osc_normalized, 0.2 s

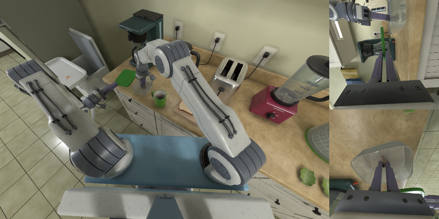R 778 182 33, 13 16 -98, -78 63 0, 10. L 730 350 82, 80 -61 0, 0 0 -100, 8. Camera 228 3 621, 51 2 -86, 4 -100 0

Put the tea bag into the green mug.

[0.001, 0.000, 0.245, 0.000, 0.000, 0.000, 0.74, 0.000, 0.000, 0.000, 0.000, 0.000, 0.000, 1.00]
